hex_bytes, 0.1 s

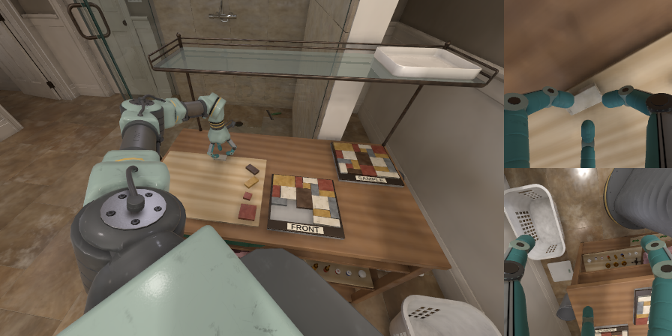R 431 387 -43, 0 100 0, -68 0 73, 142, tips 0 -82 147, 71 41 147, -71 41 147. L -140 581 654, 0 100 0, 99 0 -16, 39, tips 0 28 133, 24 -14 132, -24 -14 132. Base. Head 47 46. Camera 622, 0 72 70, 100 0 0

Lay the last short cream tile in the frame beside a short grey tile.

800800800800800800000800800800800800800800800800801800840800800800B90800800800800800800800800800800800800800800
